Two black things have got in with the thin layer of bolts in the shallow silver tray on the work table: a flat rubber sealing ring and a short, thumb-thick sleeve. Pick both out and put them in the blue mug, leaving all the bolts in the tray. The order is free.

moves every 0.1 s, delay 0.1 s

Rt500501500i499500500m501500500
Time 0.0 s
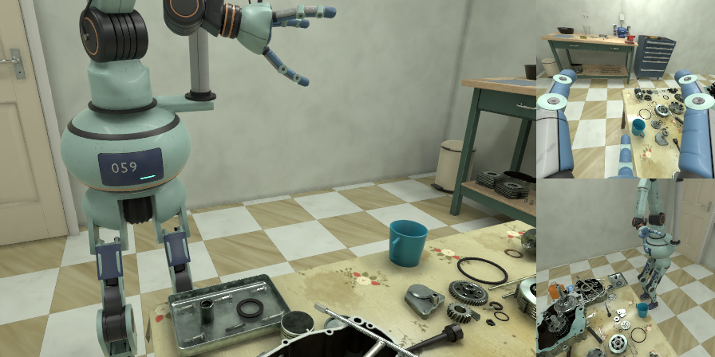C521 R520502443596520519510540409142t500418647i571541647m429541647e429413455

R497508498499498504500t500512500i490494500m510494500
R493522496497494511500
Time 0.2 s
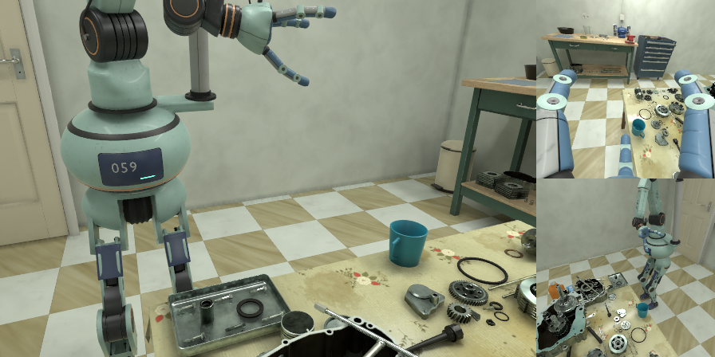C521 R520503443596520520511540409142t500419647i570540647m430540647e429413455

R489530495496492515500t500510499i491495499m509495499
R488531494495492516500t500507499i491495499m509495499
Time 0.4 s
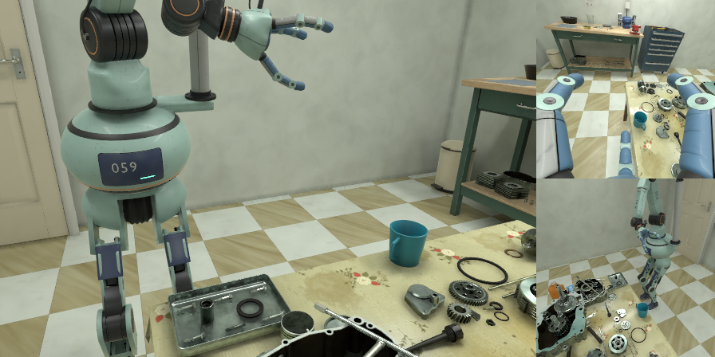C521 R518509442592530524512538408125t500429647i561535647m439535647e429413454

R487530494495493517500t500506500i490495500m510495500
R486530493495493517500t500505500i490494500m510494500
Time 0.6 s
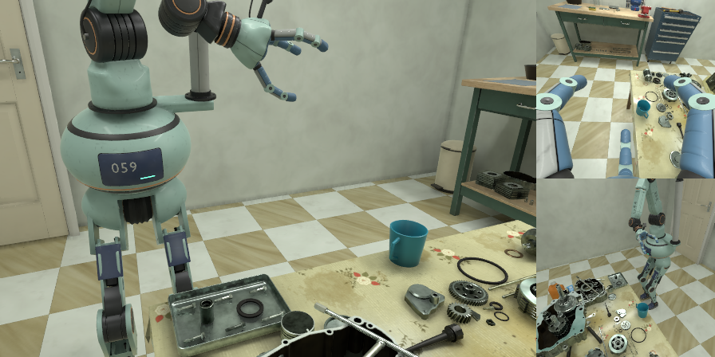C521 R515516441587541528512537408115t500434646i556532646m444532646e430414452

R485529492494494517500t500506500i489494500m511494500
R484529492493494517500t500507500i490494500m510494500
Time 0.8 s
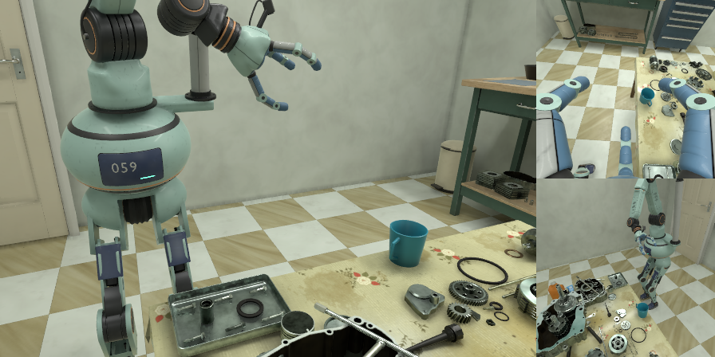C521 R511523439579553531513535407103t500437647i550529647m450529647e431414451

R483528491493495517500t500508500i490494500m510494500
R483528490493495517500t500509500i490494500m510494500
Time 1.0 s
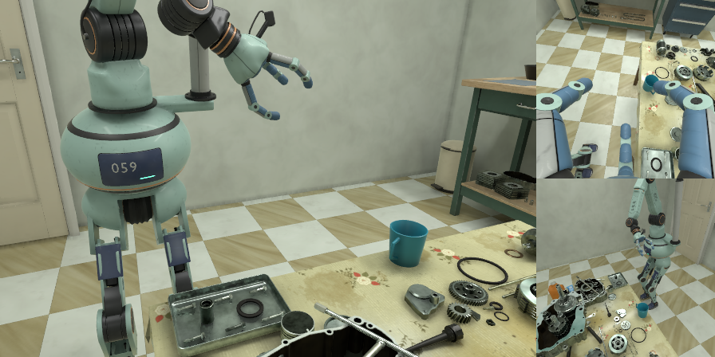C521 R507530437570564531512532406090t500441646i544525647m456525647e431415450

R483527489492496517500t500509500i490494500m510494500
R482527489491497517500t500509500i490494500m510494500
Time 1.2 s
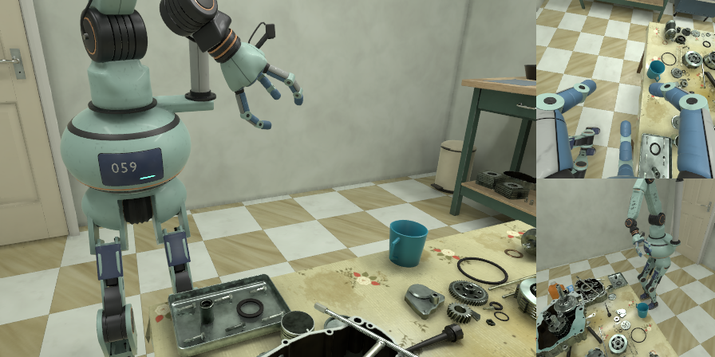C521 R503536435561574530512529405077t500447646i538522647m462522647e432416448

R480527487490498517500t500511500i490494500m510494500
R480527485490498516500t500512500i496497500m504497500
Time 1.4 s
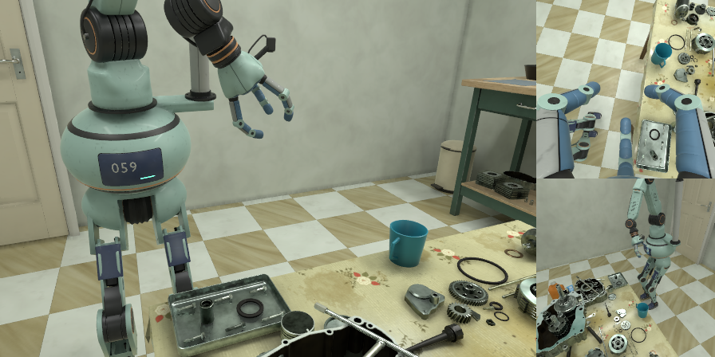C521 R499542432550582526511524403065t500453647i532518647m468518647e434416448

R479528483489499516500t500512500i496497500m504497500
R478529482488500515500t500508500i499500500m501500500
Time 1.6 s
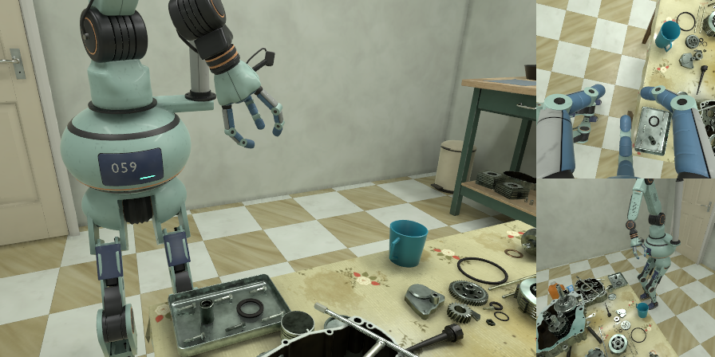C521 R494548429540589520509518402054t500461647i529516647m471516647e435417447

R477530479487502514500t500505499i489494497m511494497
R475532475486503513500t500505500i498500500m502499500
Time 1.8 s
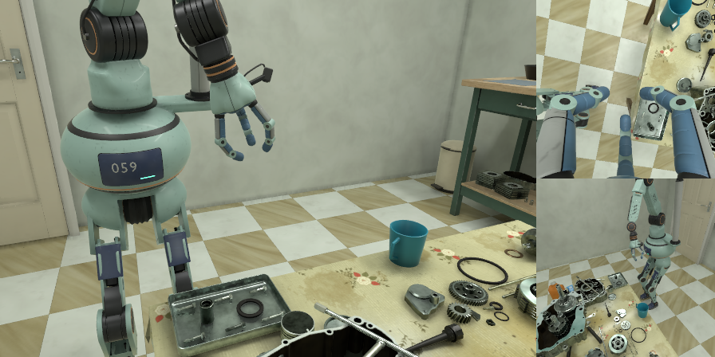C521 R488555424530595512508510401048t500466647i527516647m473516647e438419445

R476531473486504510500t500508498i491495497m509495497
R477529473487505506500t500516495i484491493m516491493
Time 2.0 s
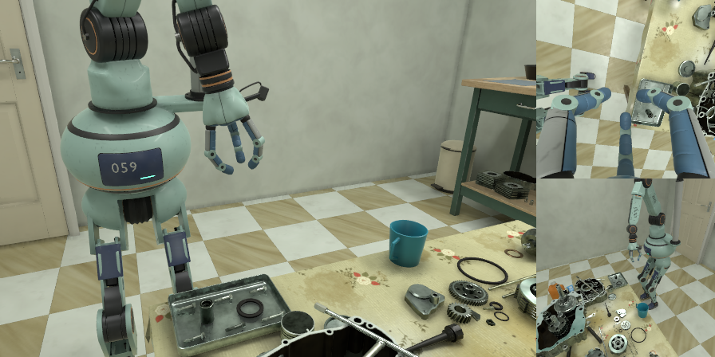C521 R483562418521598502505501400040t500469646i523513646m477513646e441421442

R479527474488505503500t500500501i504502501m496502501
R484522477491505501500
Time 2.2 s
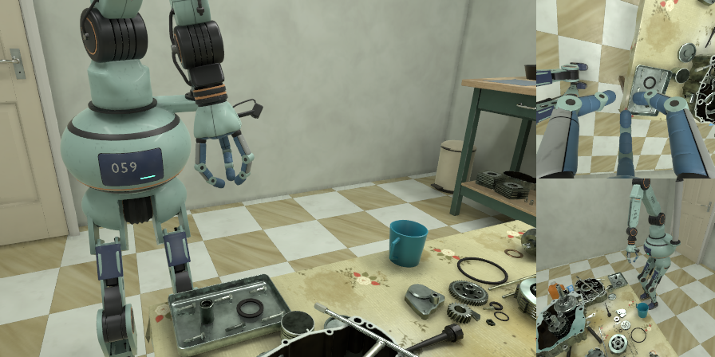C521 R478567412518598492501492400020t500478643i514508642m486508642e443424439

R487519481494505498500t500492503
R488518482495505497500
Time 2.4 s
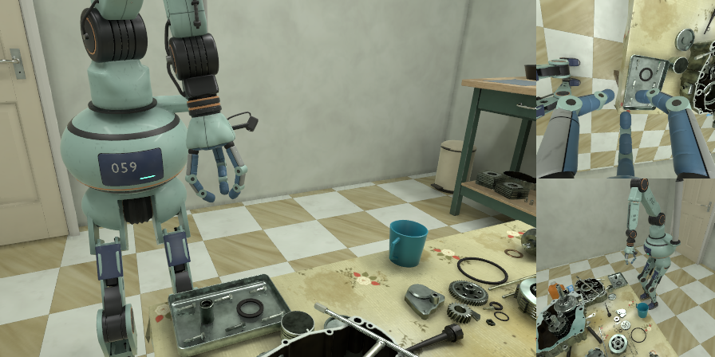C521 R475572407517598486498486401038t500472646i523513646m477513646e445427435

R488519480494505496500
R488525470491506495500
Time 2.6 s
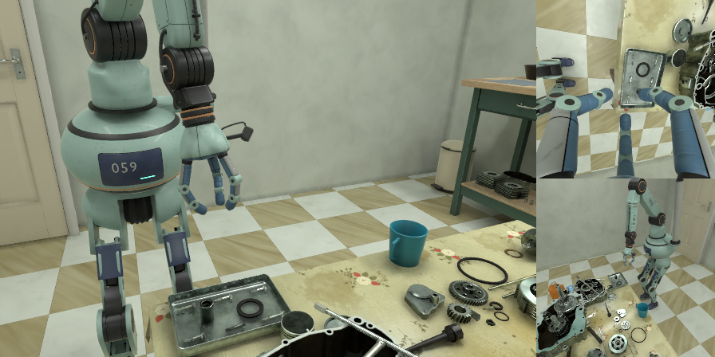C521 R473576403519596482494483402043t500470647i526515646m474515646e446430431

R489530463488506493500
R493531463486505492500
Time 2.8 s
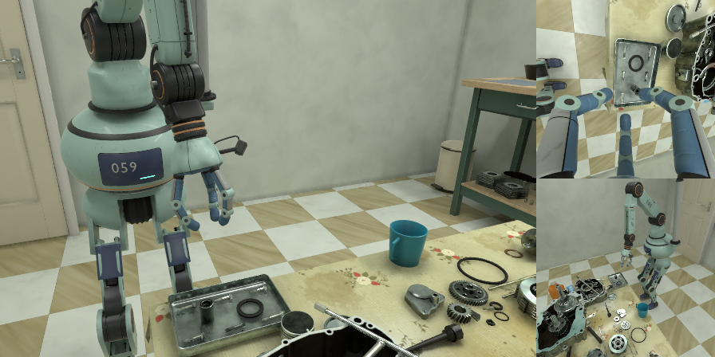C521 R471581396522594474489476404044t500470647i526515646m474515646e447435425

R497529467485504493500
R500525474486502494500
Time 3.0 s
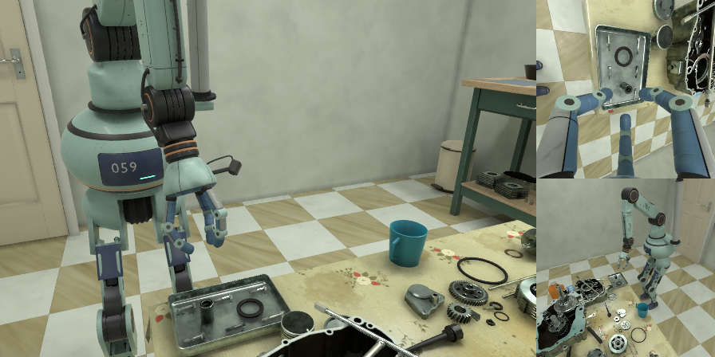C521 R470588388526589464483467407044t500470647i526515646m474515646e448444418

R501519482489501495500
R501510491493500497500
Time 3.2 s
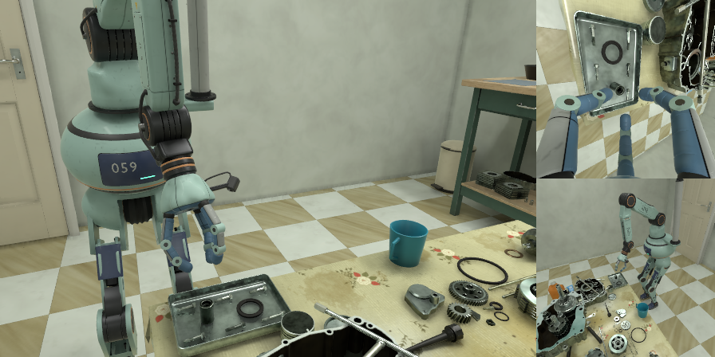C521 R470593382529584455481459411044t500470647i526515646m474515646e449452412

R500502497497500499500
hold
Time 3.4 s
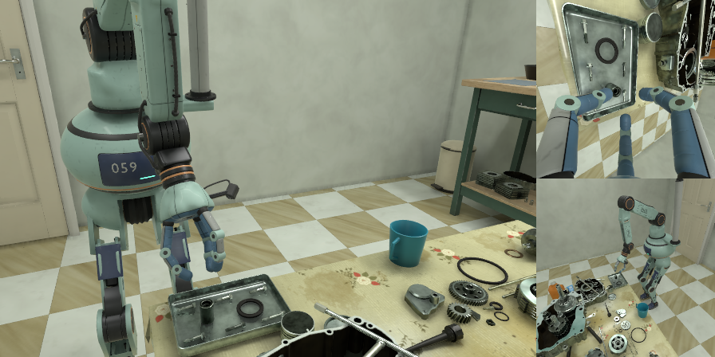C521 R470594381531582452480456412044t500470647i526515646m474515646e450456410

hold
R500517496500501500500
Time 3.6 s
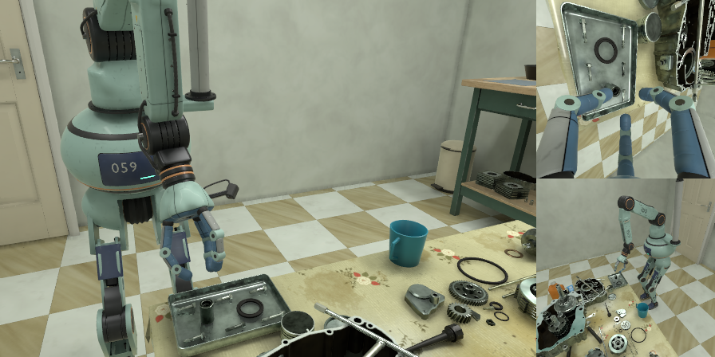C521 R470594381531582452480456412044t500470647i526515646m474515646e450456410

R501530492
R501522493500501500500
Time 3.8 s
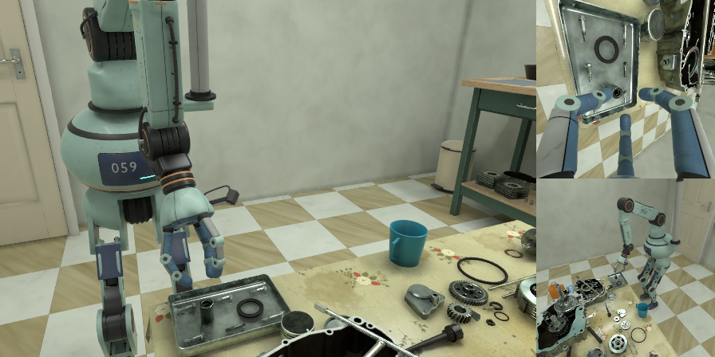C521 R470599380530582452479456412044t500470647i526515646m474515646e451459408

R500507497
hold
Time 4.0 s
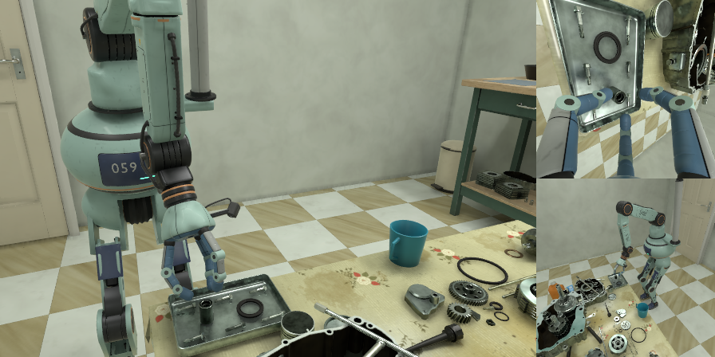C521 R470603378530582451479456413044t500470647i526515646m474515646e452464406

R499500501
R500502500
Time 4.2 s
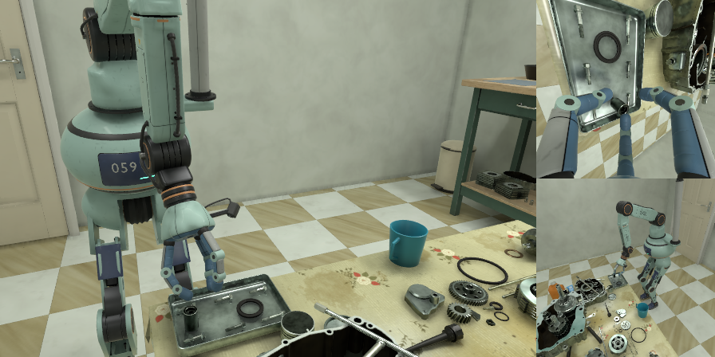C521 R470602378530582451479456413044t500470647i526515646m474515646e452465406

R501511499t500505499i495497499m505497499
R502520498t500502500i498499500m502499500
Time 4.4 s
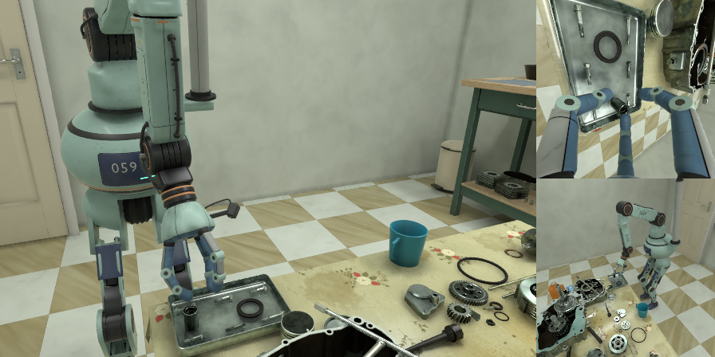C521 R470603378530582451479456413044t500470647i526515646m474515646e452465406

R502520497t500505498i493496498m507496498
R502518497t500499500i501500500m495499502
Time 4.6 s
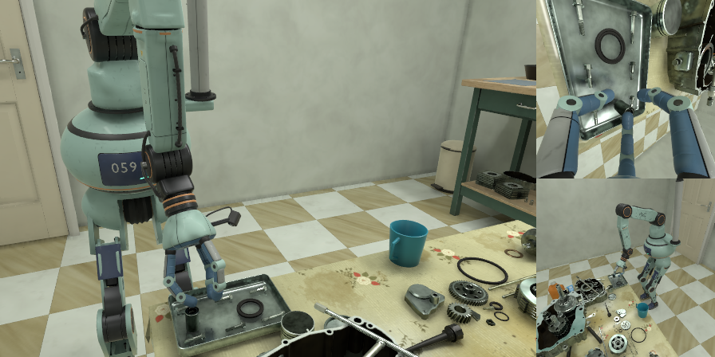C521 R470607378530582451479456413035t500473646i523514646m484516643e453469404

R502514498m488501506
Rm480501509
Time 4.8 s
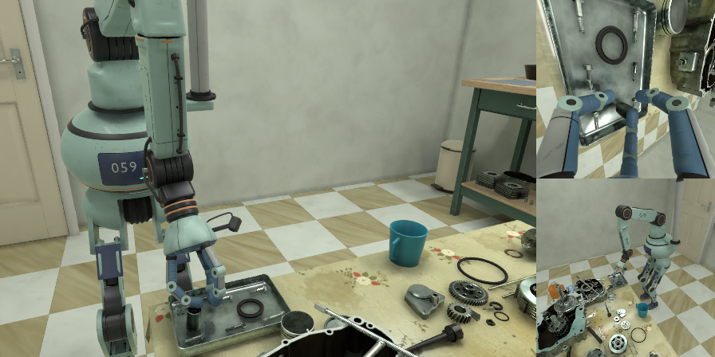C521 R471610377530582450479455413030t500474646i522513645m494517639e453472404

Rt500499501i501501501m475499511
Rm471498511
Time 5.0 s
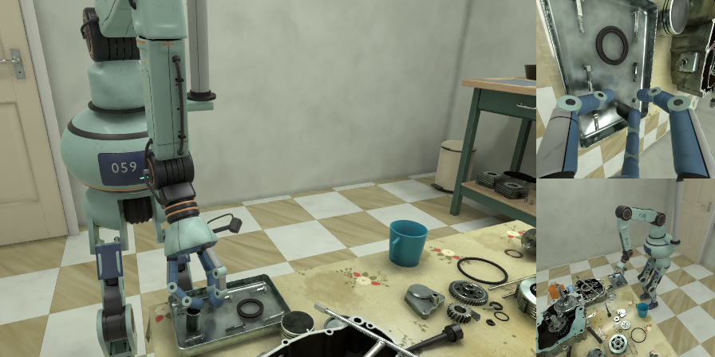C521 R471610377530581450479455413034t500472646i524514646m494519639e454472404

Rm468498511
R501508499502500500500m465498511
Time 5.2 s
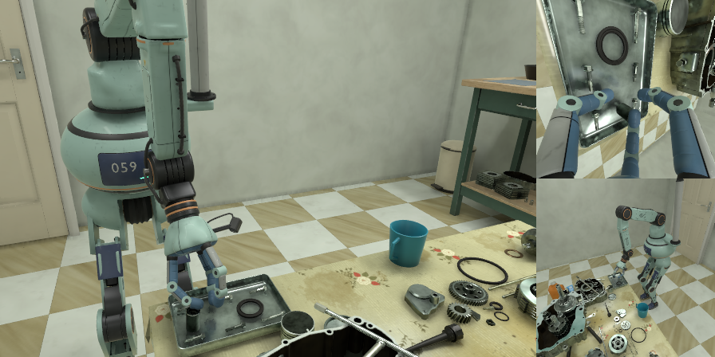C521 R471610377530581450479454414035t500472647i524514647m493519640e454472404

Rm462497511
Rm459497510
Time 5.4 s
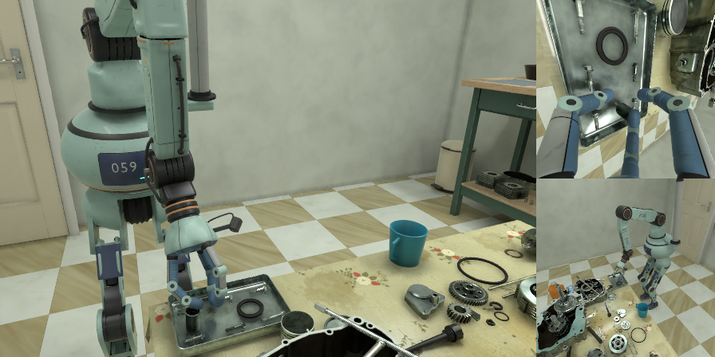C521 R471609377530581450479454414035t500472647i524514647m492520641e454472404

R499505499m458495508
R497497501502499500500m455495507
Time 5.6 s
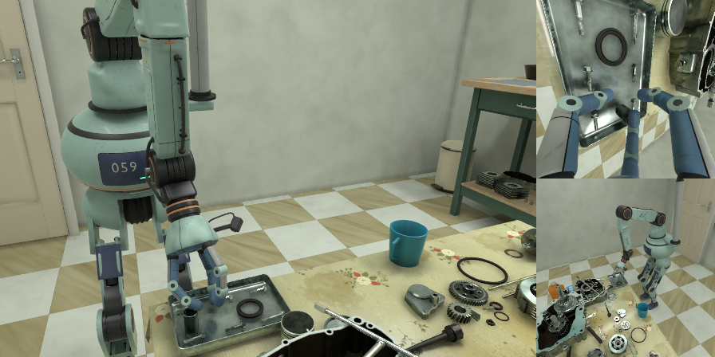C521 R471609377530581449479454414037t500472647i524514647m490521643e454472404

R495491501501496502500m455494506
R494490500500492505500m462493502
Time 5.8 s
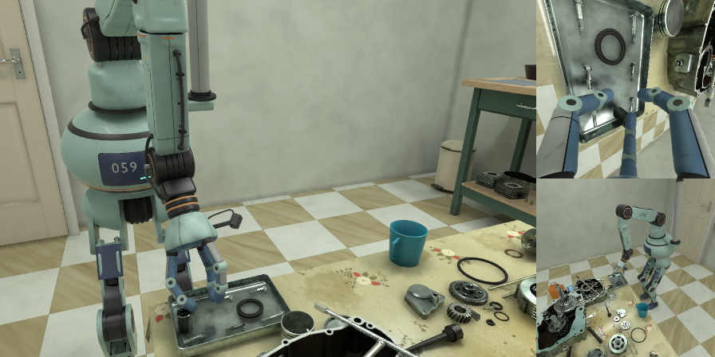C521 R471607377530581450481453414043t500472647i524514647m474521649e454470405

R494490497497490506500m478493498
R492491494496489507500m512497499
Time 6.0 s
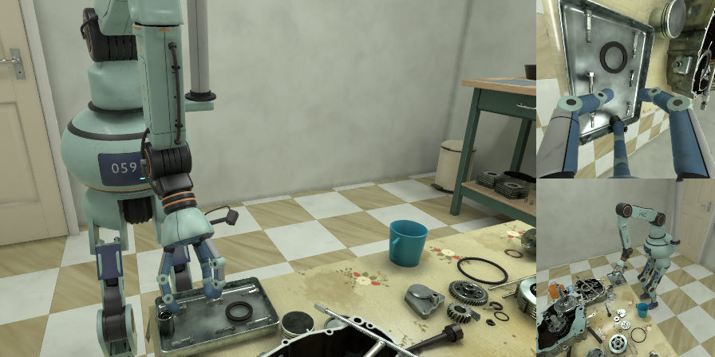C521 R469605377529582451489452413058t500472647i524514647m447514650e452468405

R491493492495489508500m522498498
R491494491495489509500m525500498
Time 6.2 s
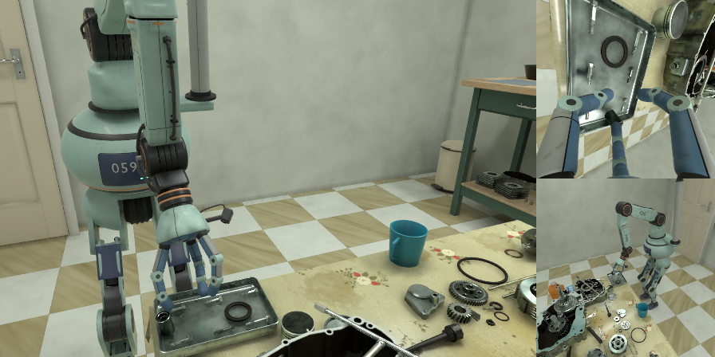C521 R467603376529582451499449414054t500472647i524514647m452512649e451466405

R492496493496491507500m517500498
R496498496m510502499
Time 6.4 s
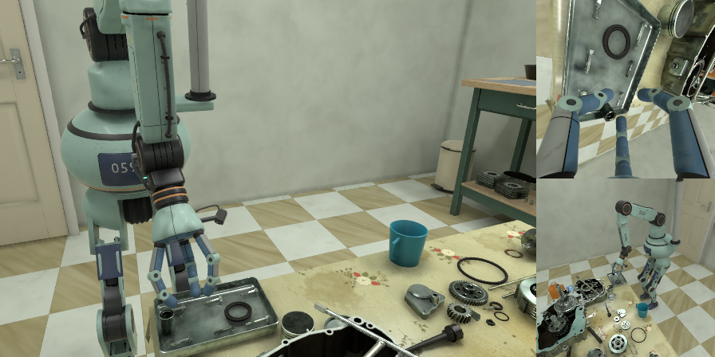C521 R466602374527582450510446417044t500472647i524514647m468512648e449464404

Rm506502499
R500500500500500501500
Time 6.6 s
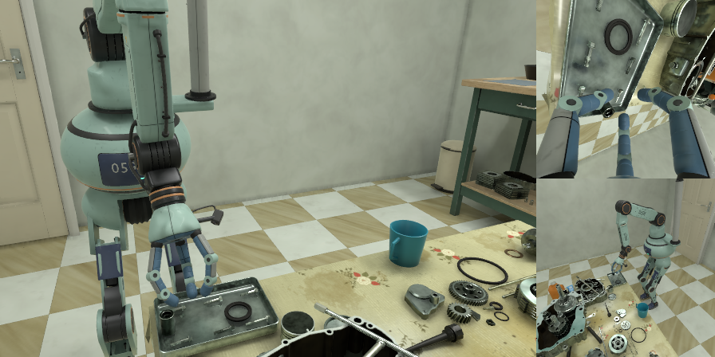C521 R465602373527582450512445417041t500472647i524514647m474513647e448464404

hold
R501500500500500500500
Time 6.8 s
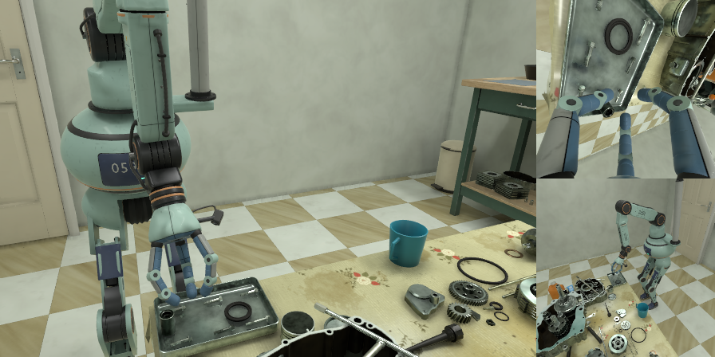C521 R465602373527582450513445417040t500472647i524514647m475514647e448464404

hold
R499500500
R490500500501499503500
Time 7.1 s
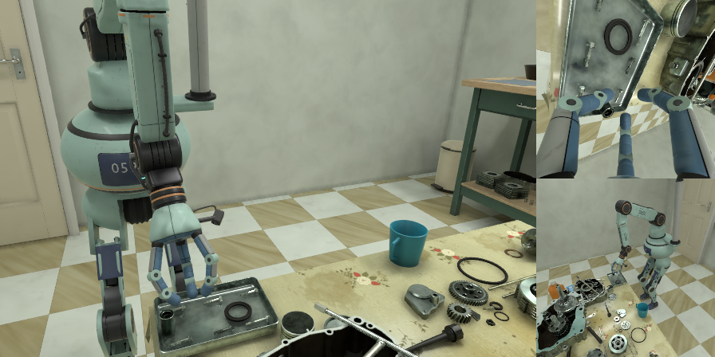C521 R465602373527582450513445417040t500472647i524514647m476514647e448464404

R481500498502497506500
R478500497503497507500
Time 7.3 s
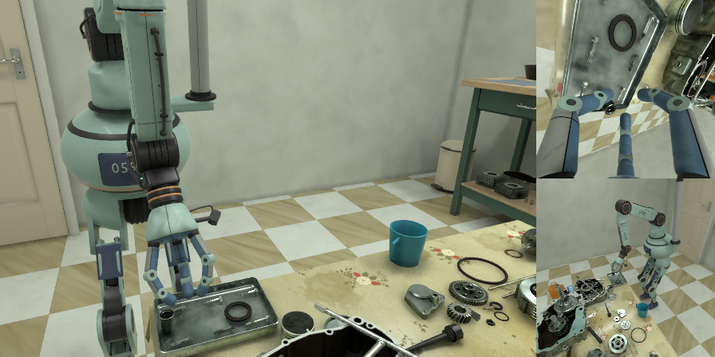C521 R462602373525583451515446417040t500472647i524514647m476514647e447463404

R479500498503497507500
R487500499
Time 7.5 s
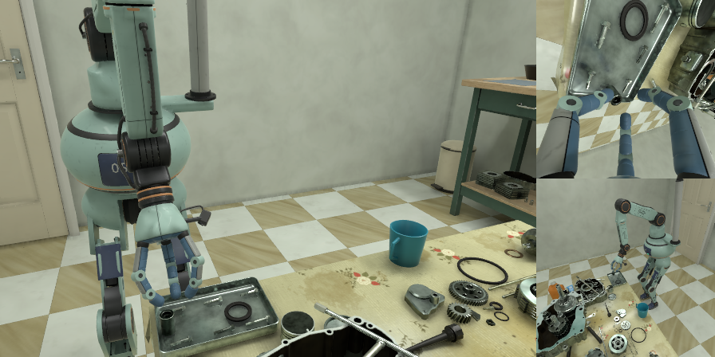C521 R457602373522586453520449416040t500472647i524514647m476514647e444462403

hold
R500500500500500501500
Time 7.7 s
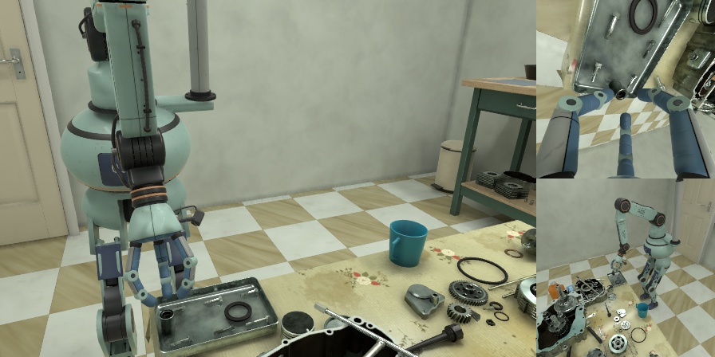C521 R455602373521587454522450416040t500472647i524514647m476514647e442461403

R500500500
hold
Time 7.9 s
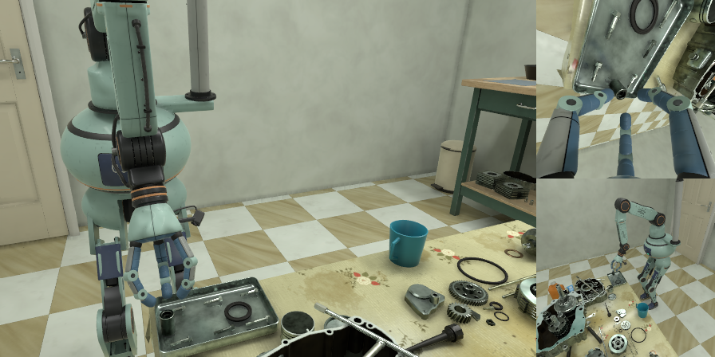C521 R455602373520587454523451416040t500472647i524514647m476514647e442461403

R500501500
R501510498
R502521496
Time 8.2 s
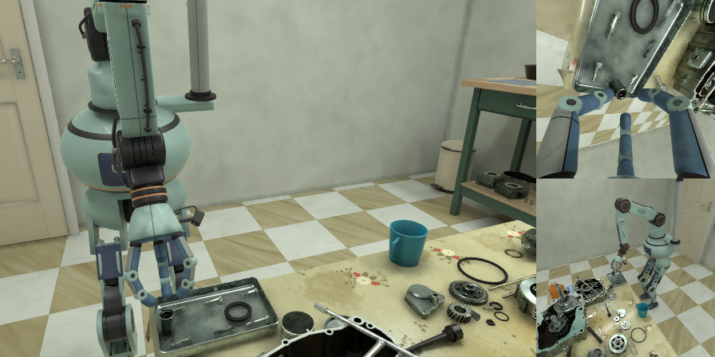C521 R455602373520587454523451416040t500472647i524514647m476514647e442461403

R501523495
R501518496
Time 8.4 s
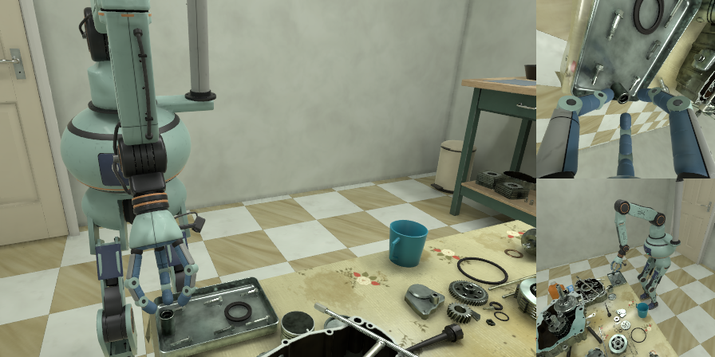C521 R455606372520587454523451416040t500472647i524514647m476514647e443465401

R500511498
hold
